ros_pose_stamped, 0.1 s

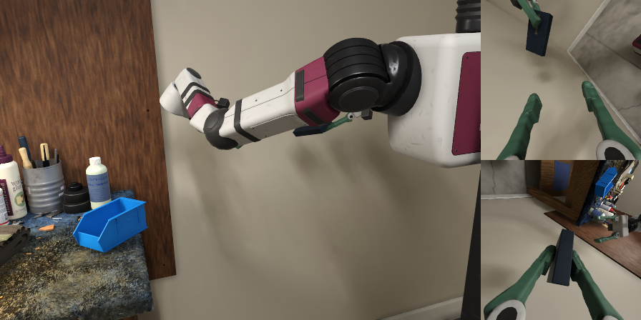R 528 15 206, 34 74 -58, 4 60 80, 18. L 572 263 196, 18 -83 -53, -77 22 -60, 71. Camera -473 587 421, 92 -29 -27, -31 -95 -4
right_pose: {position: {x: 0.5278, y: 0.0153, z: 0.2062}, orientation: {x: 0.095, y: 0.883, z: 0.436, w: 0.147}}
right_gripper: {position: 0.0184}
left_pose: {position: {x: 0.5719, y: 0.2631, z: 0.1958}, orientation: {x: 0.418, y: -0.768, z: 0.465, w: 0.137}}
left_gripper: {position: 0.0707}

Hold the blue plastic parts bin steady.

right_pose: {position: {x: 0.5371, y: 0.0274, z: 0.2081}, orientation: {x: 0.166, y: 0.873, z: 0.445, w: 0.113}}
right_gripper: {position: 0.0129}
left_pose: {position: {x: 0.5605, y: 0.3090, z: 0.1922}, orientation: {x: 0.489, y: -0.742, z: 0.438, w: 0.139}}
left_gripper: {position: 0.0351}
